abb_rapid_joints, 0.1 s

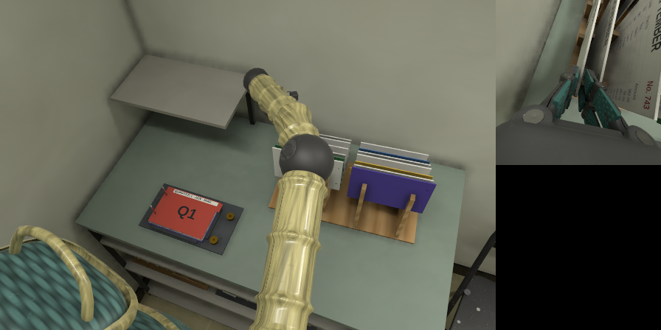R joints 102 -6 46 48 -73 -88 133, 944 15 159, 3 -53 -85, -100 -6 0, 12. Torso joints 712. Base. Camera 91 -293 1213, 51 31 -80, 39 -92 -11
MoveAbsJ [101.6,-6.1,46.2,48.4,-73.2,-88.4,133.1], vmax, fine, tool0;
g_MoveTo 12.0;
Set_torso [712.2];
Set_base [0.0,0.0,0.0];

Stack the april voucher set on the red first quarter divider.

MoveAbsJ [101.5,-6.0,45.9,48.7,-73.1,-88.0,133.3], vmax, fine, tool0;
